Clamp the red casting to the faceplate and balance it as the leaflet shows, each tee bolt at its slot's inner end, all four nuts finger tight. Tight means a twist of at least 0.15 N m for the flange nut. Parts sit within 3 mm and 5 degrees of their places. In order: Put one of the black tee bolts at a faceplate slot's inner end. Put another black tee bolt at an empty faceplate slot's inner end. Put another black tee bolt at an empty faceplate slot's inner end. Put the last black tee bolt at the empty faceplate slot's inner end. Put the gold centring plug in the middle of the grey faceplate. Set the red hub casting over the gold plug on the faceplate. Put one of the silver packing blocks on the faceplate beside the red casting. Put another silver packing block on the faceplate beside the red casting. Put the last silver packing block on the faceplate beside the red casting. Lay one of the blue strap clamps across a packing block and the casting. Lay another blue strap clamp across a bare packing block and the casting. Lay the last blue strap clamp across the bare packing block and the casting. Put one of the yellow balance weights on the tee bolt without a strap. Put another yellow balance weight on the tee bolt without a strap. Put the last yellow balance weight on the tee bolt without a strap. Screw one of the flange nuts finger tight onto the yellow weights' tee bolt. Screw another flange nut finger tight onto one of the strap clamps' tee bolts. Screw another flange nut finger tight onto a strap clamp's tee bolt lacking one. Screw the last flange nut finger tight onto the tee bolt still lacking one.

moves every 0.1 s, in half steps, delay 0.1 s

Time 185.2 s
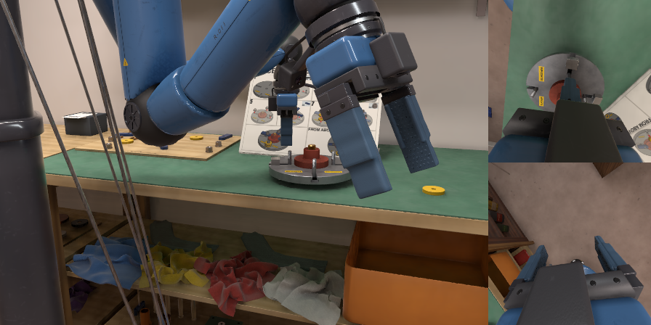C516 R534532350533589469432500427094e467525413 L524563530501600500508500600000e446519516

L456492537500516500500
L446498543500520500500
L440502550501522502500
L425506562501528502500
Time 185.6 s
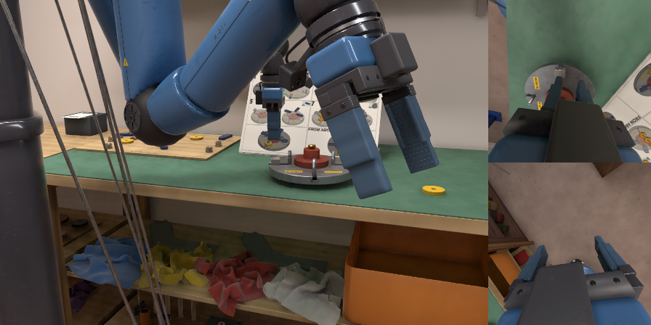C516 R534532350533589469432500427094e467525413 L514561538501600500521500598039e437521517

L410508574500534500500
L400510582500536500500
L397512585501538502500
L395512586501538502500
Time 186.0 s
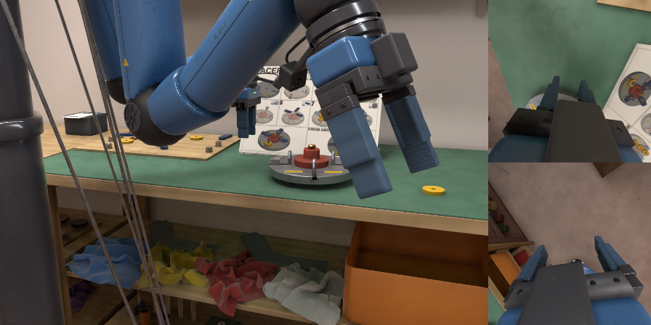C516 R534532350533589469432500427094e467525413 L494563555501600499546500589039e424524517

L398514587501538502500
L398516587503538501500
L398518587503538501500
L397522585501538502500
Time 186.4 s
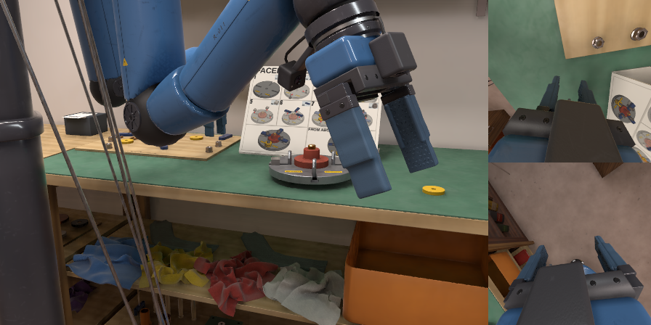C516 R534532350533589469432500427094e467525413 L471566574501600499570500572039e418525516

L397522585501538502500
L398522589503538501500
L400524586503538501500
L408522579503534501500
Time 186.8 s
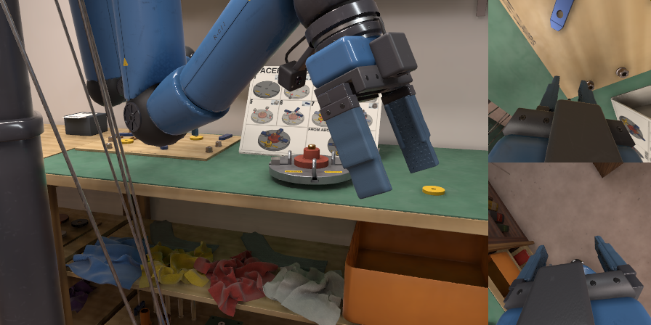C516 R534532350533589469432500427094e467525413 L448571593501600499587500549039e417524521

L419520568501530502500
L440514552501522502500
L461510533503514501500
L481504518
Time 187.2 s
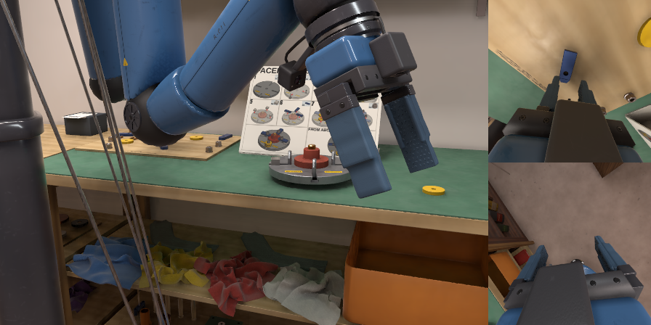C516 R534532350533589469432500427094e467525413 L433575606501600499595499530039e416523528

L494500507501502502500
hold
hold
hold
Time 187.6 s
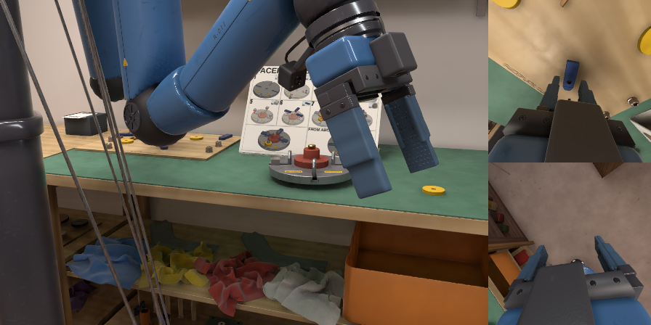C516 R534532350533589469432500427094e467525413 L431576607500600499596500528039e416523529

hold
L500506500
L500512500
L500522500
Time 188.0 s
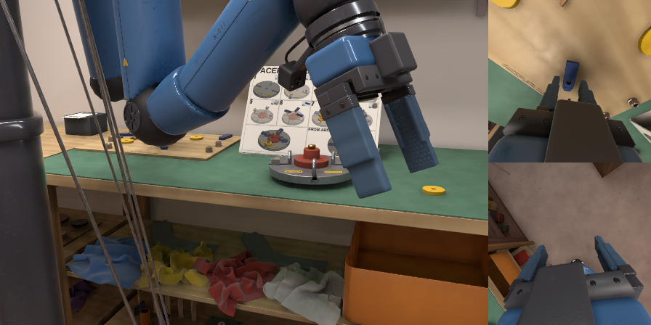C516 R534532350533589469432500427094e467525413 L431577607500600500596500528039e416523529

L500530500
L500526500
L500516500
hold
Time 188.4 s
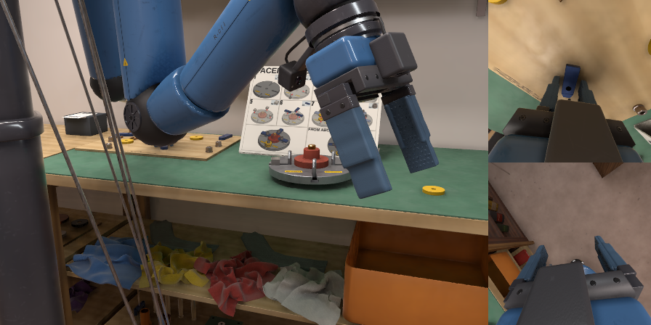C516 R534532350533589469432500427094e467525413 L431582607500600500596500528039e416523529

hold
L500500500500500500461
hold
hold
hold
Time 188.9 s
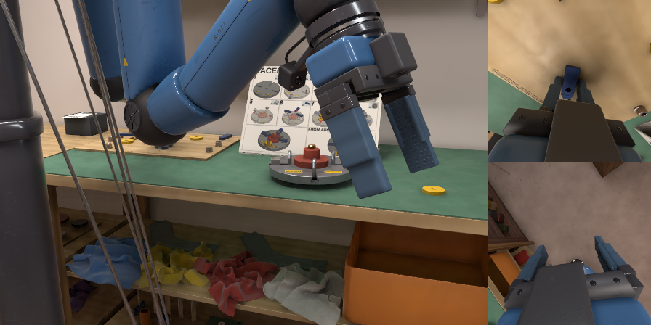C516 R534532350533589469432500427094e467525413 L431583607500600500596500528025e416523529

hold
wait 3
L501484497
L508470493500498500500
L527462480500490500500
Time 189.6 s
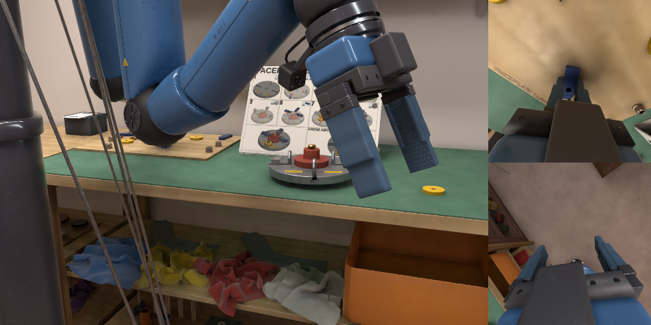C516 R534532350533589469432500427094e467525413 L432579607500600500596500529025e416523528

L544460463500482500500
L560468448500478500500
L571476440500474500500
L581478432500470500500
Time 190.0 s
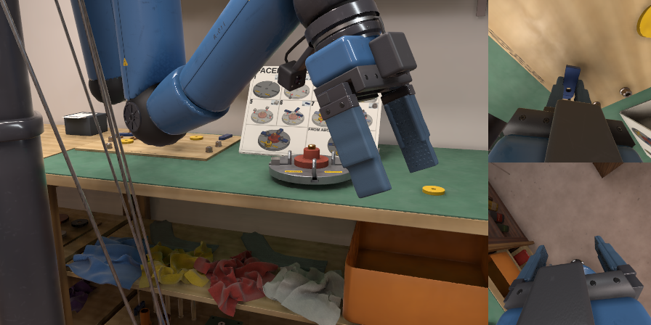C516 R534532350533589469432500427094e467525413 L445572596500600500590500544025e417524522

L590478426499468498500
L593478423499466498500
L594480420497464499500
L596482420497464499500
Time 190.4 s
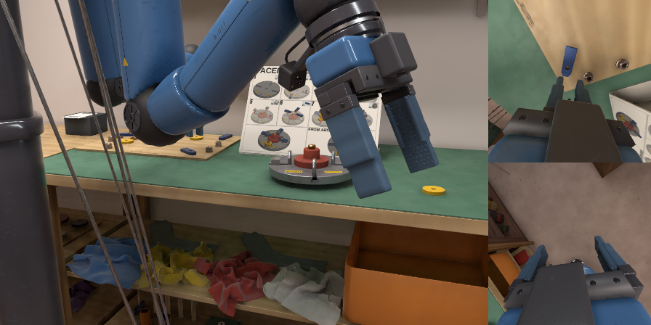C516 R534532350533589469432500427094e467525413 L465568579499600500575500566021e418525517

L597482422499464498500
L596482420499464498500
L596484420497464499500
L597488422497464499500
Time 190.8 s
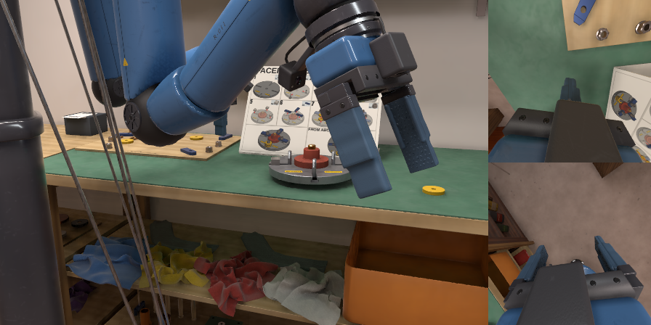C516 R534532350533589469432500427094e467525413 L486564561500600500554500584000e423524517

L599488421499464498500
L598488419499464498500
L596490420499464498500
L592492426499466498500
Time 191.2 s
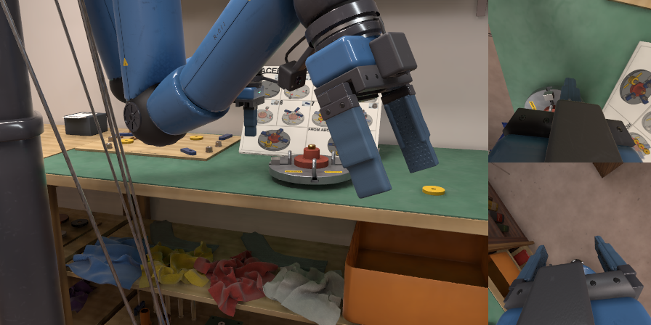C516 R534532350533589469432500427094e467525413 L507561544500600501529499596000e434522517

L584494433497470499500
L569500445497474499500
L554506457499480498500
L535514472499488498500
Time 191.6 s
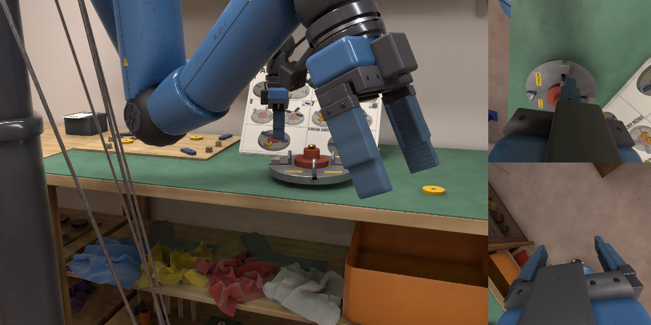C516 R534532350533589469432500427094e467525413 L523561531500600500510500600000e446519516

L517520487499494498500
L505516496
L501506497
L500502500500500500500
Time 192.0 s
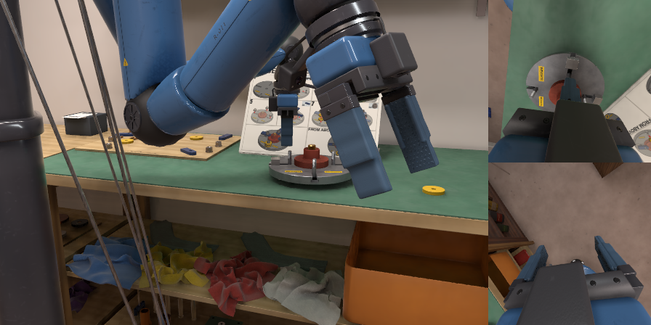C516 R534532350533589469432500427094e467525413 L525565529501600500507500600000e447518516

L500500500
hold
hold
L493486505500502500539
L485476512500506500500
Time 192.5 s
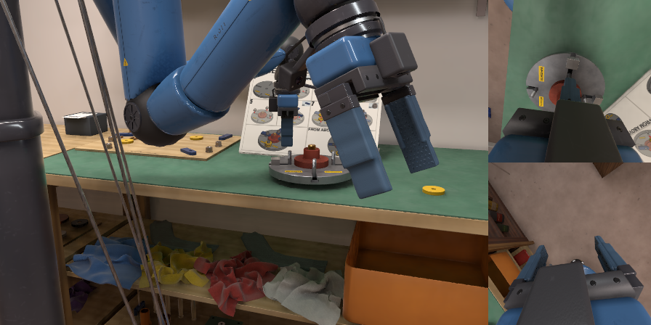C516 R534532350533589469432500427094e467525413 L525564529500600500507500600000e447518516

L470482524500510500500
L456492536500516500500
L445500546500520500500
L437506553500522500500
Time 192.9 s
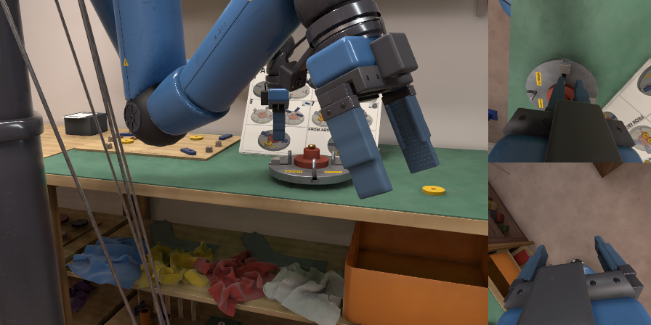C516 R534532350533589469432500427094e467525413 L517561535501600500517500599036e440521517

L422510565500528500500
L409512576501534502500
L402516581501536502500
L398518582501536502500
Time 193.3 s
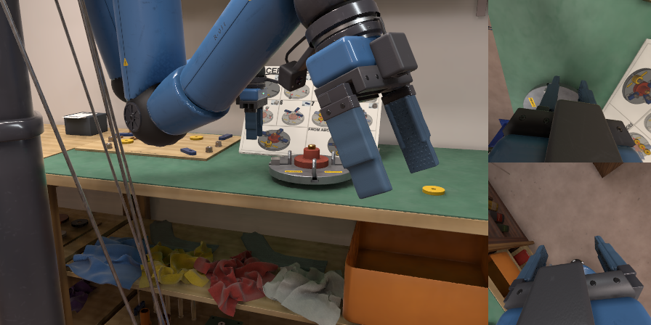C516 R534532350533589469432500427094e467525413 L499563551501600500539500592039e427524517

L398522582501536502500
L400524582501538502500
L402528581503538501500
L403530583502536499500
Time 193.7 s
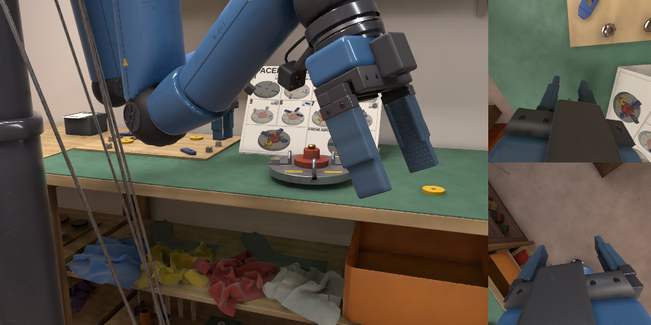C516 R534532350533589469432500427094e467525413 L477568569500600499563500577039e418525516

L409530576501532502500
L420526566503528501500
L441520549503522501500
L464512530501514502500
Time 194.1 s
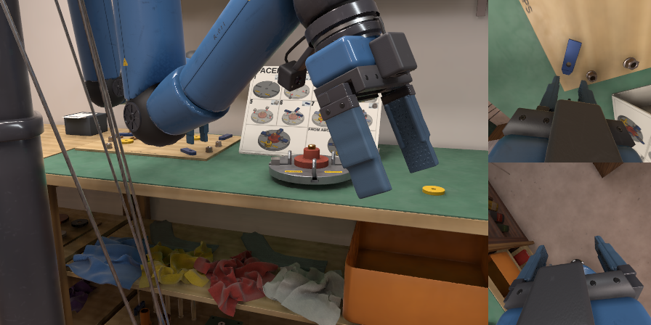C516 R534532350533589469432500427094e467525413 L458574584501600499579500561039e416525517

L485504516
hold
L500500500
hold
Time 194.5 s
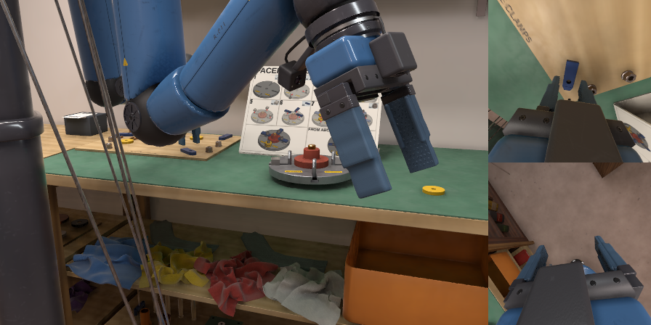C516 R534532350533589469432500427094e467525413 L455575587500600499582500557039e417525517

hold
L500506500
L500514500
L500522500
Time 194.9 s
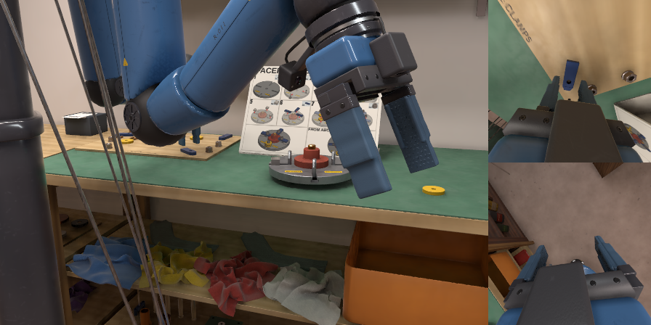C516 R534532350533589469432500427094e467525413 L455577587500600500582500557039e417525517

L500528500
L500524500
L498516501
L498508501
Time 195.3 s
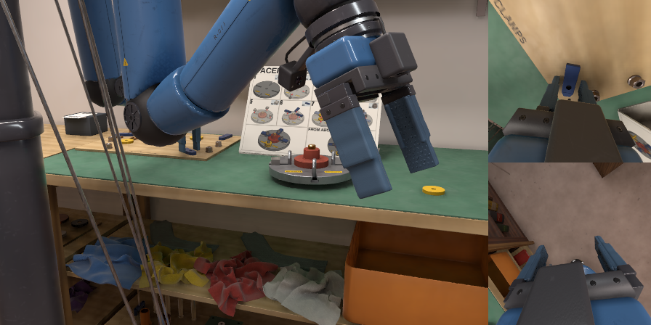C516 R534532350533589469432500427094e467525413 L455582587500600500582500557039e416525517

L500502500
hold
L500500500502500499461
hold
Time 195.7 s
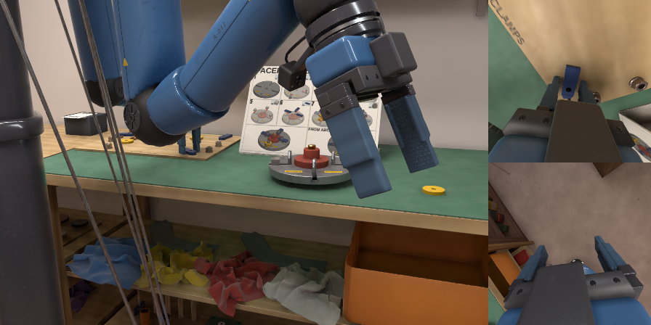C516 R534532350533589469432500427094e467525413 L455583587500600500582500557039e416525517

L500498500500500500500
hold
hold
hold
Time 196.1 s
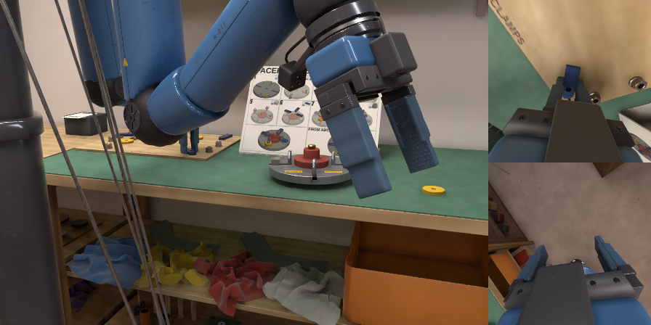C516 R534532350533589469432500427094e467525413 L455582587500600500582500557025e416525517

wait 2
L504484499
L510466492500498500500
L529456474500490500500
L552454455500480500500
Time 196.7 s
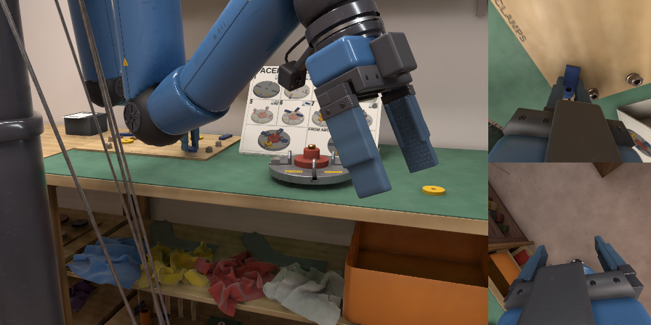C516 R534532350533589469432500427094e467525413 L457578585500600500581500559025e416525516

L573458439500472500500
L586464428498468501500
L595468422497466499500
L602470418499464498500
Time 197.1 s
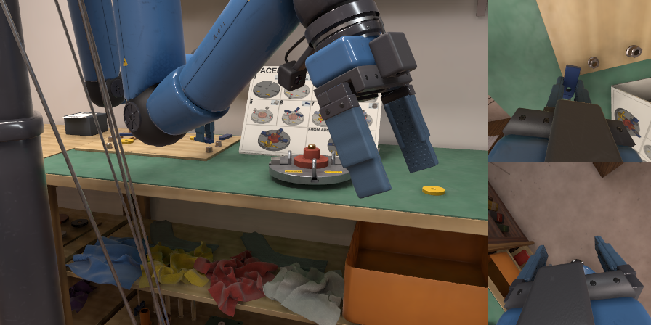C516 R534532350533589469432500427094e467525413 L473569571499600500566500575025e419525516

L603472415499462498500
L603474415499462498500
L603476415498462501500
L603478415498462501500
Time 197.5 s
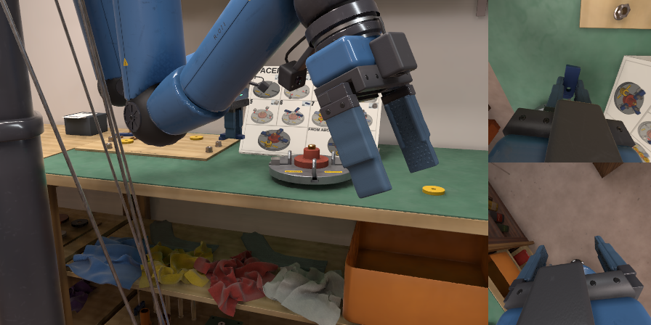C516 R534532350533589469432500427094e467525413 L496563553500600501542499591025e429523517

L602482418499462498500
L597488422499464498500
L581494432499470498500
L563502447499478498500
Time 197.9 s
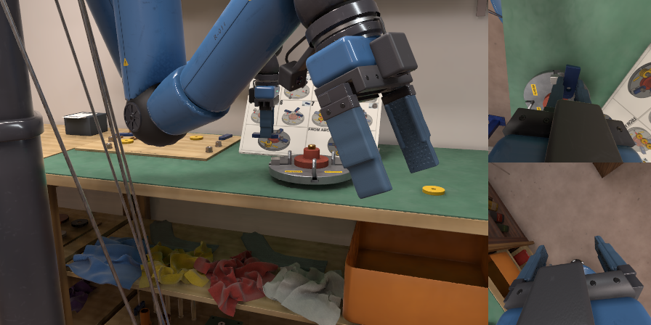C516 R534532350533589469432500427094e467525413 L517560535499600500516500599025e443519517

L540516468499486498500
L519524487
L505518496500498500500
L502508499500498500500
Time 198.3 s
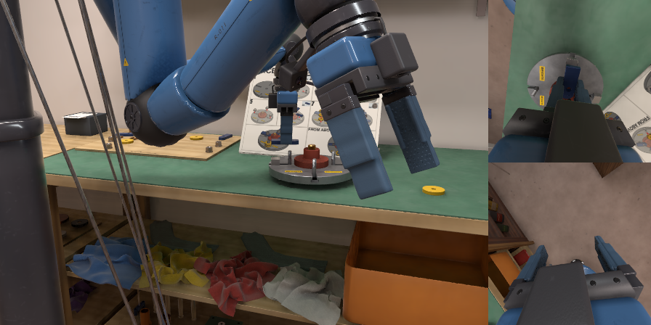C516 R534532350533589469432500427094e467525413 L525564529500600500507500600025e447518516

hold
hold
hold
L500504500
L500510500
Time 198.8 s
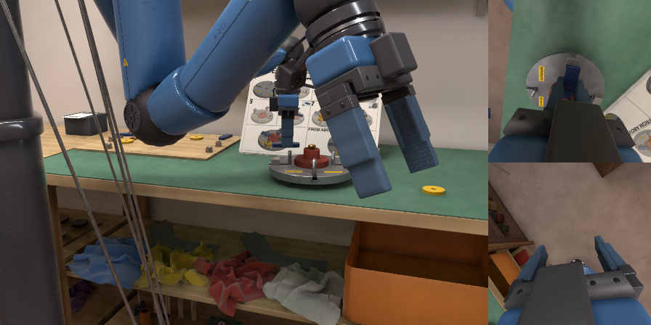C516 R534532350533589469432500427094e467525413 L525565529500600500507500600025e447518516

L498512501
L498512501
L500510500
L500506500
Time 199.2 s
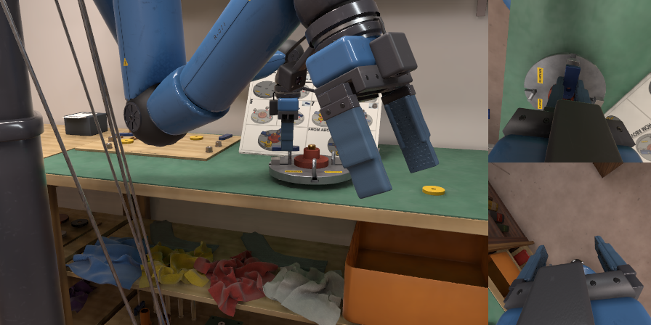C516 R534532350533589469432500427094e467525413 L525568529500600500507500600025e447518516

hold
L500500500
hold
hold
L499508498
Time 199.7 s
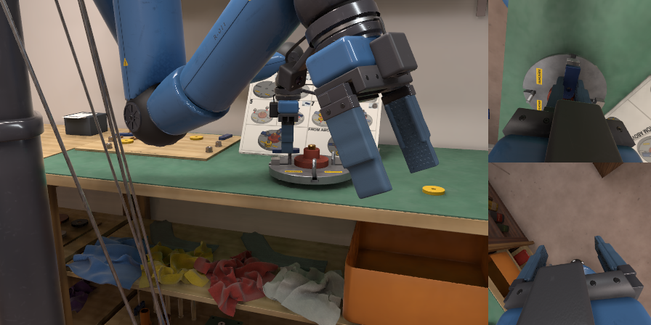C516 R534532350533589469432500427094e467525413 L525568529500600500507500600025e447518516

L499516498
L498518501
L498514501
L500508500
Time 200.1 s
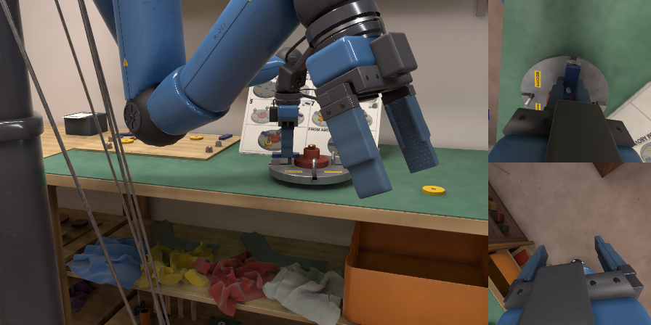C516 R534532350533589469432500427094e467525413 L525572529500600500507500600025e447518515

hold
hold
L500500500500500500514
L500500500500500500510
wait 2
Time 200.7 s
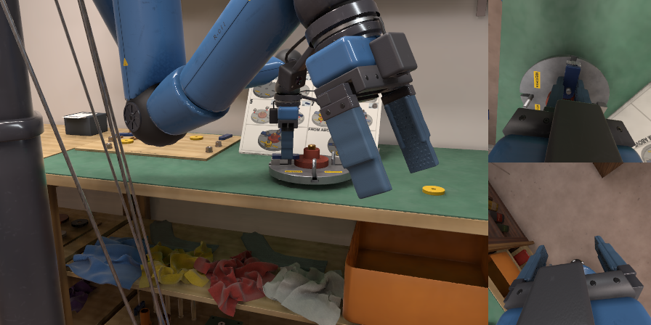C516 R534532350533589469432500427094e467525413 L525572529500600500507500600025e447518516

hold
hold
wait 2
L500482500
L499464503500500500503
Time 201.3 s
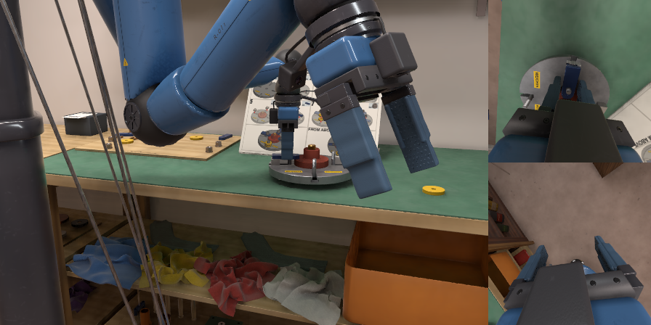C516 R534532350533589469432500427094e467525413 L525572529500600500507500600035e447518515

L492450518
L483446536
L472464557499500503495
L463486573
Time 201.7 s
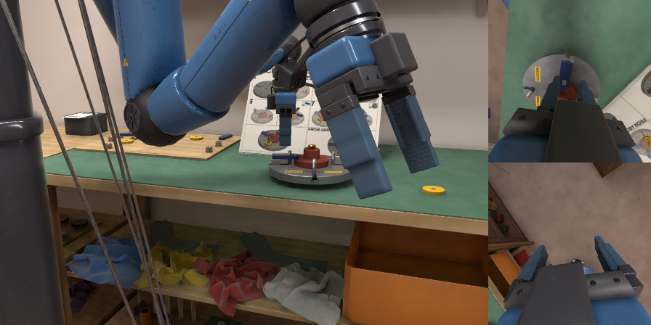C516 R534532349533589469432500427094e467525413 L523561535500600500507500600038e446518518

L457496586
L450496595501500504505
L440496603
L432496610501500504500
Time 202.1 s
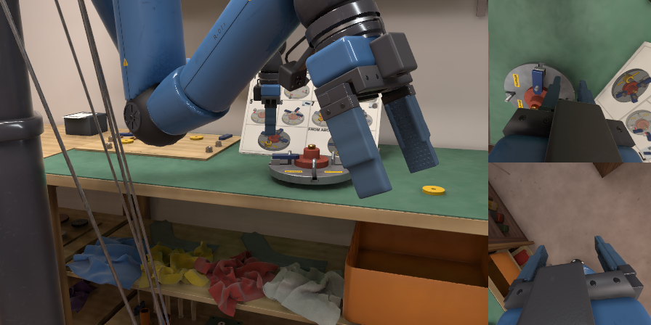C516 R534532350533589469432500427094e467525413 L512560555498600500507500600033e442519524

L426496612501500504500
L423498609501500504500
L421498608501500504500
L418498607501500504500
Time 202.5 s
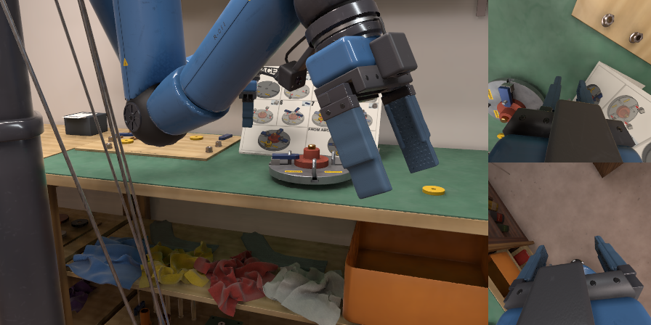C516 R534532350533589469432500427094e467525413 L496559579496600500507501600033e437519531

L415500604
L411500599501500504500
L407500596
L405500595503500503500
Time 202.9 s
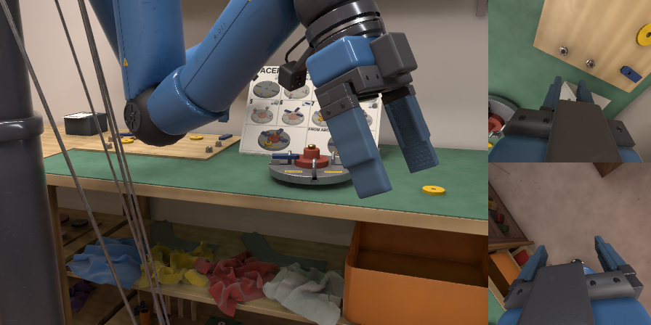C516 R534532350533589469432500427094e467525413 L476559601494600499507501600033e433517540

L402502592501500504500
L400504588501500504500
L398504587501500504500
L394504584501500504500
